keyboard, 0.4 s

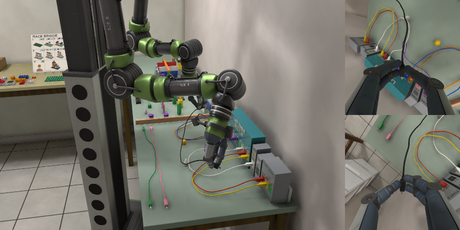R 113 528 754, -4 100 4, 55 -1 83, 5, tips 0 -11 145, 12 11 146, -12 11 147. L 104 528 1161, 32 87 -37, -46 48 74, 5, tips 0 11 145, 12 -11 147, -12 -12 146. Base. Camera 1508, -1 44 90, 100 2 0

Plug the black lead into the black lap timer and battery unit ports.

R> d44 f6 w41 i1 q16 x5 L> d19 f4 w16 i2 e3 x5
